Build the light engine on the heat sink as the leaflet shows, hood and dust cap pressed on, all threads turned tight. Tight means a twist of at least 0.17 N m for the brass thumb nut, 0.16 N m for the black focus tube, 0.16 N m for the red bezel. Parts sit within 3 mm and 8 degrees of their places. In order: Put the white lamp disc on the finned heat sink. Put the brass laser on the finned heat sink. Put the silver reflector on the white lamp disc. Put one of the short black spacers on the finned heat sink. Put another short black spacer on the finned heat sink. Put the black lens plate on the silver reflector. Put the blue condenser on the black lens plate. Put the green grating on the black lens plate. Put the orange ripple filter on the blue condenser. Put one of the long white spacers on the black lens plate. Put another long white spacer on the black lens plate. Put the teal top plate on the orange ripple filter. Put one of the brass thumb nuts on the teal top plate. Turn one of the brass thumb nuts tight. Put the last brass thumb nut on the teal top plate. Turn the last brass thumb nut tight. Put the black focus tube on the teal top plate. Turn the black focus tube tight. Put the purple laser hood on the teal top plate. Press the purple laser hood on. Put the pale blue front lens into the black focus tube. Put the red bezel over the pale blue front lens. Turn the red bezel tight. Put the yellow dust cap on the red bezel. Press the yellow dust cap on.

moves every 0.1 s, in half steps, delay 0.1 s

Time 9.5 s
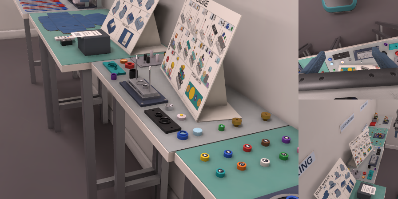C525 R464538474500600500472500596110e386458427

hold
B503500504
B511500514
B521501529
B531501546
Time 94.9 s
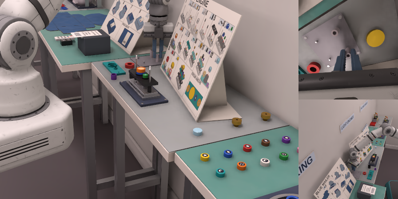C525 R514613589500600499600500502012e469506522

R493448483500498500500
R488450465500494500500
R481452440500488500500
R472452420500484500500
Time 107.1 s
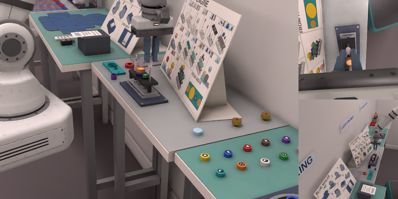C525 R506589505497600506408499460012e451464467

R500512500
R500512500
R499508498
hold
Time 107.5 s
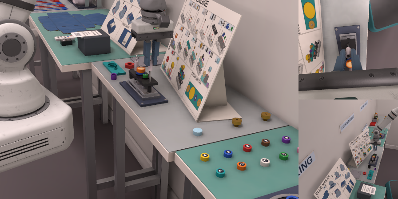C525 R506591505497600506408499460012e453465468

hold
R500514500
R500530500
R501540502
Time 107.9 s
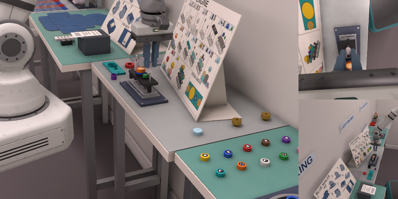C525 R506594505497600506408499460012e455465470

R500538500
R499526498
R500512500
hold
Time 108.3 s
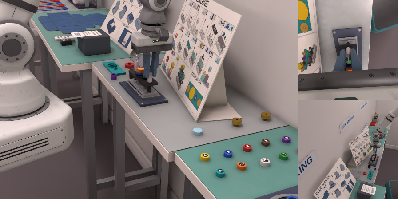C525 R506600505497600506408499460012e459468472

hold
R500500500500500500509
hold
hold
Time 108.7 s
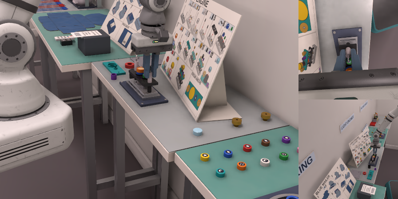C525 R506600505497600506408499460018e459468472

hold
hold
hold
R498484504
R495468513
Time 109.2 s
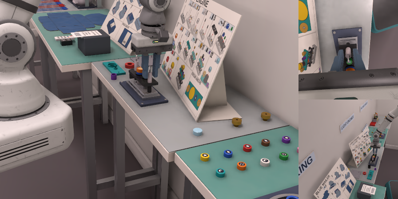C525 R506599505497600506408499460021e458467472

R482466538
R471474565500498500536
R463486585
R458494596
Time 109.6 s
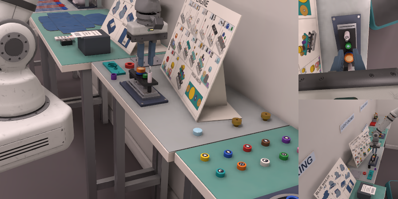C525 R501594518497600506409500459026e453466475

R455504598499500498500
R452512597
R450520594497500499500
R449526592497500499500
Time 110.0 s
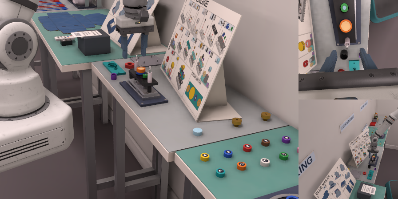C525 R491596539498600503409500459057e451469486

R448532591497500499500
R447534589499500498500
R448536588499500498500
R450540584499500498500
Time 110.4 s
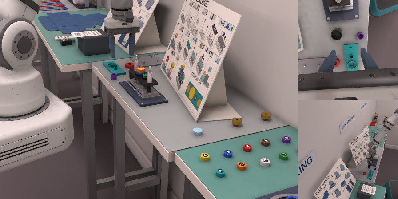C525 R479603559500600501409500459057e449476501

R461542565
R474540544500500500500
R488528522
R497516507
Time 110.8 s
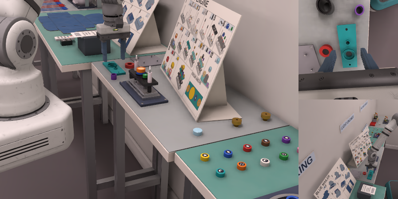C525 R473612570500600500409500459057e448483512

hold
R501500497
hold
hold
R500514500
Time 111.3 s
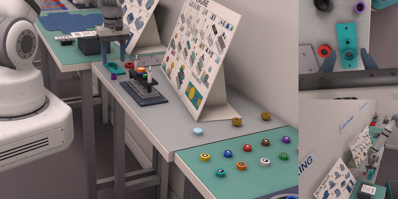C525 R473612569500600500409500459057e449484512

R498528501
R498532501
R500526500
hold
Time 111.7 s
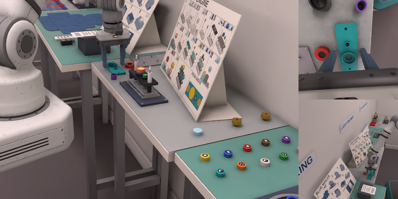C525 R473618570500600500409500459057e450487515

R500504500
hold
R500500500500500500482
hold
hold
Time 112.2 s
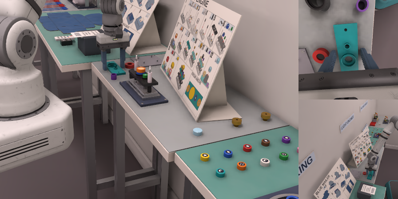C525 R473619570500600500409500459056e450487515

hold
hold
hold
hold
R500498500500500500490
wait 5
R503482493
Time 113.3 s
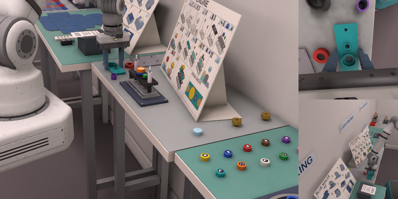C525 R473619570500600500409500459045e450487515

R505462487497500499500
R514442471496500498500
R524430457494500499500
R531426446493498497500
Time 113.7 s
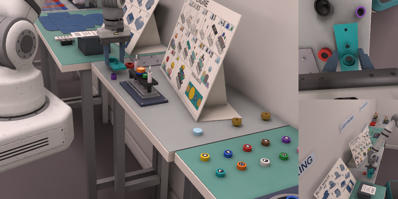C525 R476610565501600499409500459045e449480507

R534428439493498497500
R536432435493500497500
R538436431493500497500
R540446427
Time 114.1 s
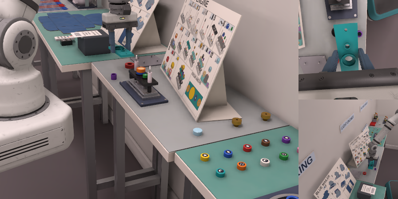C525 R483594552503600494409500459045e447471493

R541460422500500500500
R545472417503502501500
R545484417504502502500
R543494418505500504500
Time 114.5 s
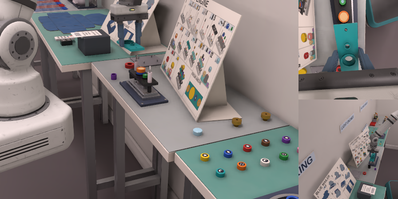C525 R492586534502600495409500459045e447466480

R541502422507500503500
R532512437
R520520458503502501500
R509518482
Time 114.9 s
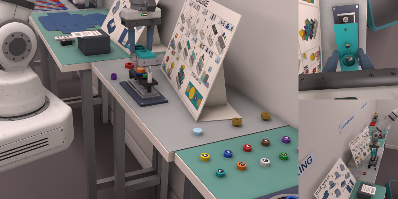C525 R500587519500600500409500459045e449465474

R504512495
hold
hold
hold
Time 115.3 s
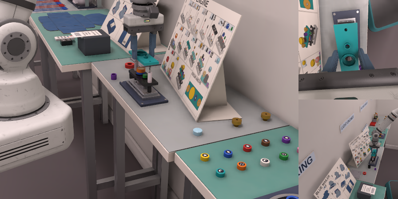C525 R501590518500600500408500460045e450465474

hold
R500504500
R500508500500498500500
R500510500
R500510500
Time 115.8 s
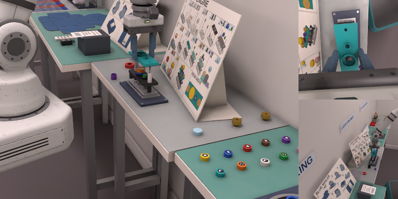C525 R501591518500600500409500459045e451466475

R500510500
R500510500
R500510500
R500510500
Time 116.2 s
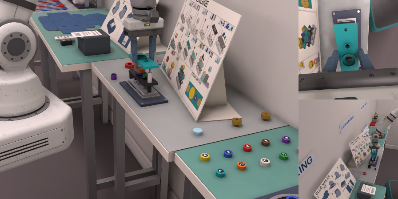C525 R501593518500600500409500459045e453466476

R500510500
R499510498
R500498500
hold
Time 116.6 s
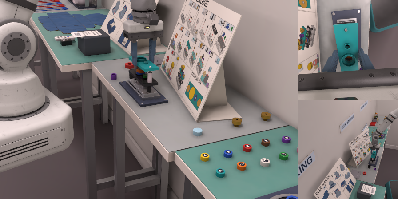C525 R501595518500600499409500459046e453467477

hold
hold
hold
hold
R499498498504502502500
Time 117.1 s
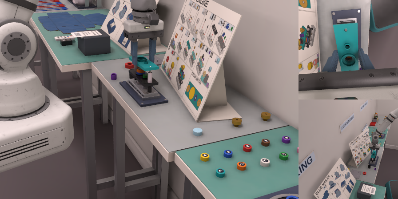C525 R501595518500600500409500459045e453467476

R499496498507502503500
R500496500506500501500
R500498500
hold
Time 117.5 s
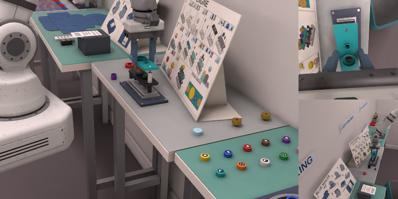C525 R501594518499600504409500460045e453466475

hold
R500502500
R498506501
R498510501
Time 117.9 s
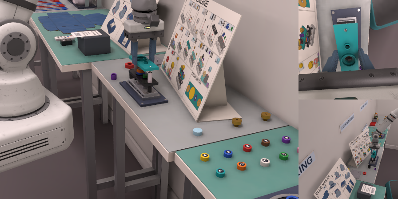C525 R501595518499600503409500460045e453466476

R499512498
R499508498
hold
R500500500
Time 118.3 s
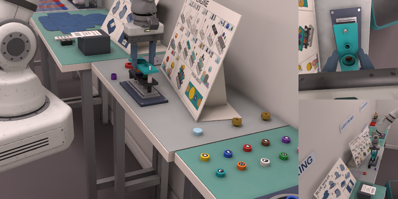C525 R501597518499600503409500460045e454467476

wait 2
R500500500501500502510
R500500500500500500509
hold
R498500501500500500500
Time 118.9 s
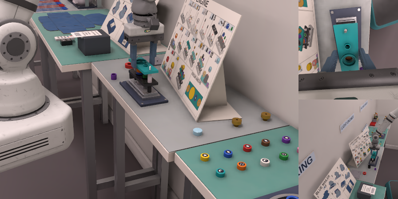C525 R501597518499600503409500460055e454467477

hold
hold
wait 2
R503484493
R507468486501498502500
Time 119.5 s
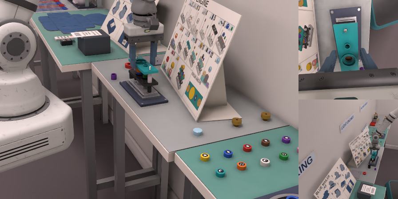C525 R501596518498600504408500460054e454467476

R517466464503494501500
R529474439504490502482
R541486422505488504500
R547496413505486504500
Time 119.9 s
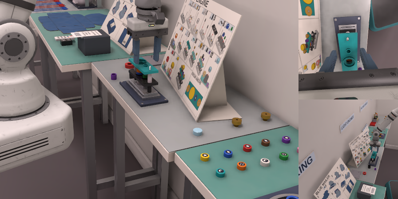C525 R505590508497600506411500455053e453464468

R551502410505484504500
R551506410505484504500
R552510409505484504500
R552512409505484504500
